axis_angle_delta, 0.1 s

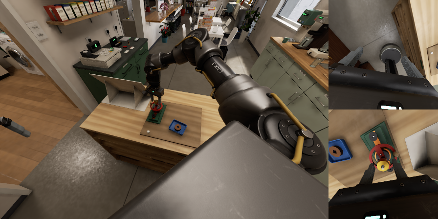R 609 -313 151, 0 0 -100, 89 45 0, 50. L 549 315 360, 0 0 -100, 0 -100 0, 110. Head -35 49. Camera 114 -44 712, 54 -37 -76, -57 -82 0

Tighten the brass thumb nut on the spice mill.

right position: -0.1 0.0 0.0; rotation: 0.02 0.00 1.00 1.0
left position: 0.0 0.0 0.0
